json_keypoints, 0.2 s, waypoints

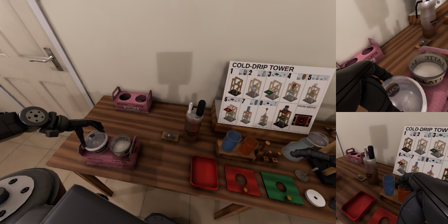R 369 -264 243, -26 59 -76, 92 40 0, 81, tips 13 -23 96, 18 101 97, 3 102 98, -11 102 95, -24 98 78. L 292 440 133, -6 -32 -95, -99 17 1, 75, tips 13 7 104, 18 -80 107, 4 -81 105, -11 -78 102, -23 -79 90. Base. Head 22 45. Camera 126 31 598, 65 27 -71, 38 -93 0
{"right": {"points": [399.9, -334.9, 334.6, 322.8, -283.7, 243.1, 415.1, -243.7, 243.0], "thumb": [12.8, -22.8, 96.2], "index": [17.6, 101.0, 96.5], "middle": [3.2, 101.8, 98.2], "ring": [-11.0, 101.8, 94.5], "little": [-23.6, 98.0, 77.8]}, "left": {"points": [299.3, 477.7, 247.0, 244.7, 447.7, 133.9, 338.7, 431.4, 133.1], "thumb": [12.5, 7.2, 104.3], "index": [17.6, -80.2, 106.8], "middle": [3.5, -81.4, 105.2], "ring": [-10.7, -77.6, 101.7], "little": [-22.9, -78.6, 90.2]}, "base": [0.0, 0.0, 0.000], "head": [0.388, 0.792]}

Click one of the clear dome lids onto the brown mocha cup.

{"right": {"points": [399.7, -333.7, 335.5, 322.9, -283.9, 243.1, 415.0, -243.4, 243.1], "thumb": [12.1, -23.5, 95.9], "index": [17.6, 101.7, 96.0], "middle": [3.2, 101.1, 98.7], "ring": [-11.0, 101.9, 94.5], "little": [-23.3, 98.3, 77.9]}, "left": {"points": [294.5, 477.2, 235.1, 249.3, 445.8, 120.8, 330.5, 431.8, 122.2], "thumb": [12.3, -1.4, 106.4], "index": [17.5, -80.6, 105.8], "middle": [3.7, -77.4, 105.3], "ring": [-10.6, -76.0, 101.9], "little": [-22.8, -78.6, 90.1]}, "base": [-0.1, 0.3, 0.000]}
